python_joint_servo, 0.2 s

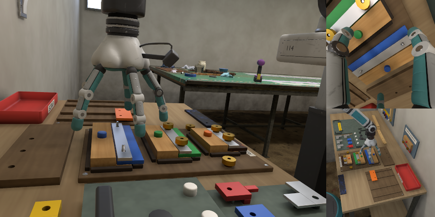R joints -8 47 91 0 42 7, 640 81 67, 0 0 -100, 100 1 0, 158, tips 0 -90 146, 85 -28 147, 53 73 147, -53 72 147, -86 -28 147. Torso joints 782. Base. Camera 672 543 195, -24 -94 -23, -97 23 8
arm.servo_j([-0.138, 0.813, 1.593, -0.001, 0.736, 0.124])
arm.gripper.move(0.158)
arm.move_thumb(0.000, -0.090, 0.146)
arm.move_index(0.085, -0.028, 0.147)
arm.move_middle(0.053, 0.073, 0.147)
arm.move_ring(-0.053, 0.072, 0.147)
arm.move_little(-0.086, -0.028, 0.147)
torso.move(0.782)
base.move(0.000, 0.000, 0.000)

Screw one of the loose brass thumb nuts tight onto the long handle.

arm.servo_j([-0.144, 0.802, 1.614, -0.003, 0.727, 0.064])
arm.gripper.move(0.147)
arm.move_thumb(0.000, -0.078, 0.147)
arm.move_index(0.077, -0.025, 0.147)
arm.move_middle(0.048, 0.065, 0.147)
arm.move_ring(-0.048, 0.065, 0.147)
arm.move_little(-0.077, -0.025, 0.147)
